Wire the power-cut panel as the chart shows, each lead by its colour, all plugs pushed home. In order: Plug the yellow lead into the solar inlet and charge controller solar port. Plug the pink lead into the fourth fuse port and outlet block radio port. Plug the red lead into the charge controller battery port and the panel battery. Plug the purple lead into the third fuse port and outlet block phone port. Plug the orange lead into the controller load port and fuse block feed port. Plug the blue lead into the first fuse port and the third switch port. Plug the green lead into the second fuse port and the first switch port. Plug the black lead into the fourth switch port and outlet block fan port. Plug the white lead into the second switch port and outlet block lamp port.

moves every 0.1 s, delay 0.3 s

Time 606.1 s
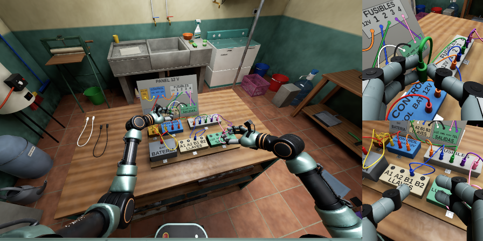C548 R554626339448558563577500564032t500475645i512524646m488524646e611613230 L483635384560537571573509433006t500512645i512489646m488488646e447625264 E500548

B495459526
B494454530
B494448534
B494444536
B494440539
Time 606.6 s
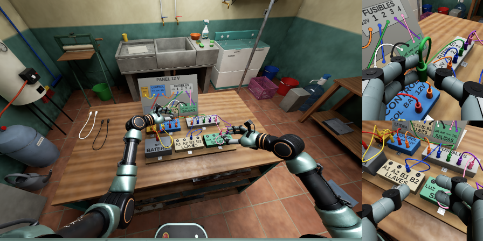C548 R554626339448558563577500564032t500475645i512524646m488524646e611613230 L483635384560538571573509433006t500512645i512489646m488488646e447625264 E500548

B493437541
B493434543
B493431544
B492429545
B492426547
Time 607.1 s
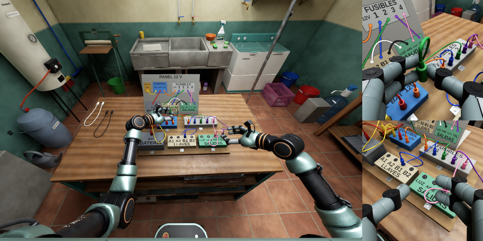C548 R553626339448558563577500563032t500475645i512524646m488524646e607613229 L483635384560538571573509433006t500512645i512489646m488488646e443625266 E500548

B493427547
B493426548
B492426548
B492428546
B493430545
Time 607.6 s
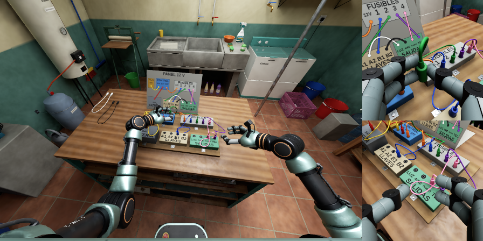C548 R553626340448557563577500564032t500475645i512524646m488524646e606613229 L483634385560537571573509433006t500512645i512489646m488488646e443625267 E500548

B493433544
B493436542
B494439539
B494442537
B494447534
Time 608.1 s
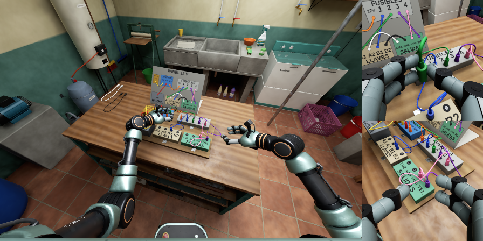C548 R553626339448557563577500564032t500475645i512524646m488524646e606613229 L483634385560538571573509433006t500512645i512489646m488488646e443625266 E500548

B494452531
B495457528
B496464523
B496469520
B497476516
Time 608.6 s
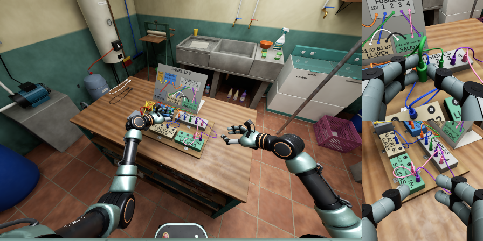C548 R553626339448557563577500564032t500475645i512524646m488524646e609613230 L482634384560538571573509433006t500512645i512489646m488488646e445625265 E500548

B497482512
B498489507
hold
hold
hold
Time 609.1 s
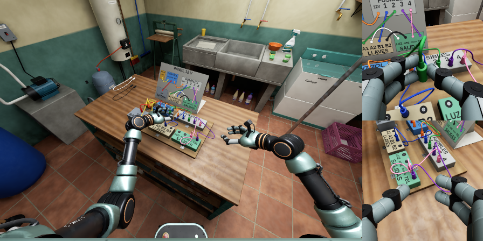C548 R553626339448557563577500564032t500475645i512524646m488524646e609613230 L482635384560538571573509433006t500512645i512489646m488488646e445625265 E500548

hold
hold
hold
hold
hold
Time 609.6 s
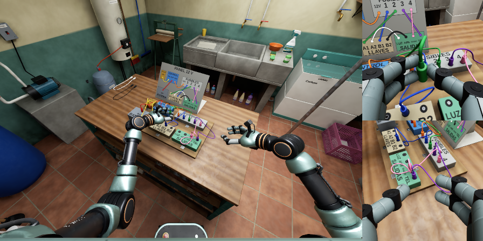C548 R554626339448558563577500564032t500475645i512524646m488524646e610613230 L483635384560538571573509433006t500512645i512489646m488488646e446625264 E500548

hold
hold
R499504499e499506501 L499504499e500505501
R500512499e499514501 L500512499e500513501
R500519499e499521501 L500519499e500519501
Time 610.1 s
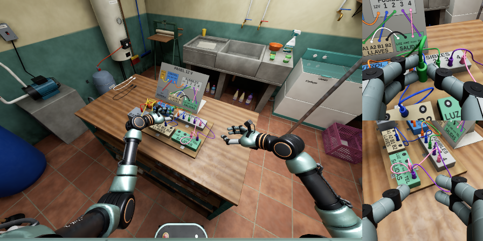C548 R553626339448558563577500564032t500475645i512524646m488524646e610613230 L483635384560538571573509433006t500512645i512489646m488488646e446625264 E500548

R499521499e498523500 L499521499e500521501
R499520499e499522501 L499520499e500521501
R499513498e500516501 L499513499e500516501
L499504499
hold
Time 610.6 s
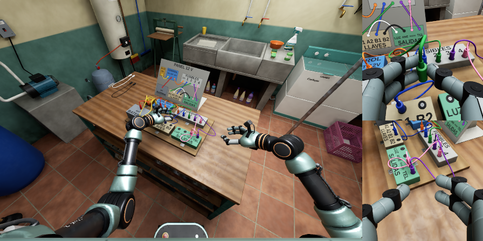C548 R553626339448557563577500564032t500475645i512524646m488524646e610612230 L483635384560538571573509433006t500512645i512489646m488488646e446624264 E500548

R500499499
hold
hold
R499499499 L491505511498494500500
L482511524496486501500
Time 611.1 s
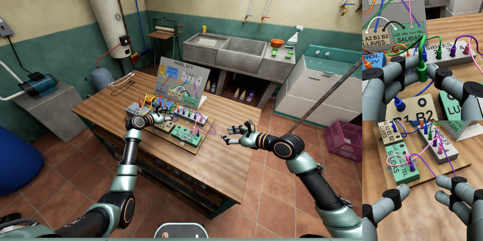C548 R554626339448558563577500564032t500475645i512524646m488524646e610613230 L483634384560538571573509433006t500512645i512489646m488488646e446625264 E500548

L471514535496479501500
L462513539498474501500
L453509531501472501500
L449504517504474501500
L460501497505483500500
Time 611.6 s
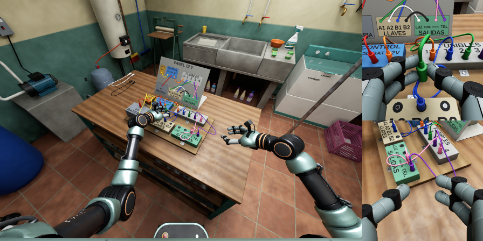C548 R553626339448558563577500564032t500475645i512524646m488524646e610613230 L474640396543542580587507450006t500512645i512489646m488488646e446623269 E500548

L474498484503492500500
L488498486
L496498494
hold
hold
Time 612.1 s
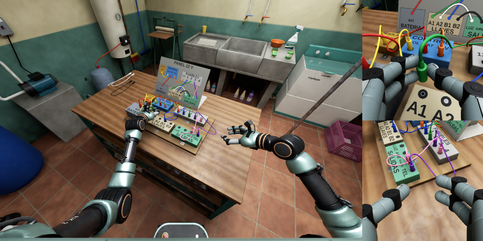C548 R554626339448557563577500564032t500475645i512524646m488524646e610613230 L454641399516538591597509479006t500512645i512489646m488488646e443624267 E500548

hold
hold
L498499498
hold
hold
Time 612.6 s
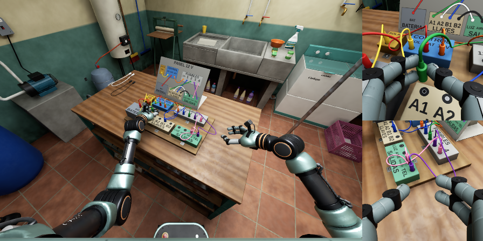C548 R553626339448558563577500564032t500475645i512524646m488524646e610613230 L454641399516538591597509479006t500512645i512489646m488488646e443625266 E500548

hold
L499505501500500501500
L500511502
L501516502500500502500
L502518502500501502500
L501517502
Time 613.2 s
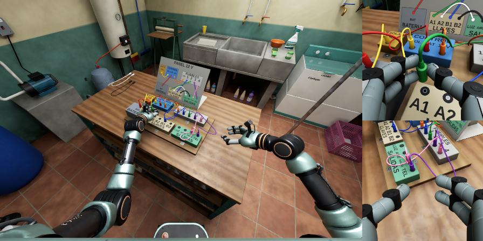C548 R553626339448558563577500564032t500475645i512524646m488524646e610613230 L453643399516538591597510479006t500512645i512489646m488488646e443625267 E500548

L500511500t500483492i500514494
L499505499
L499501499499500500500
hold
hold
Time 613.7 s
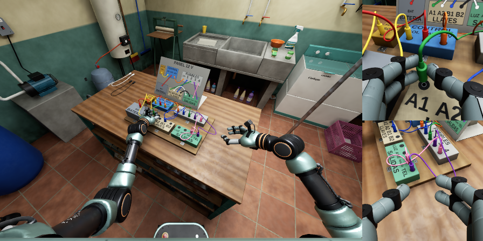C548 R553626339448558563577500564032t500475645i512524646m488524646e610613230 L454651401516539591597512478006t500512645i512489646m488488646e443624268 E500548

L500499499
L500501499
L500504499
L500505498
L500504498
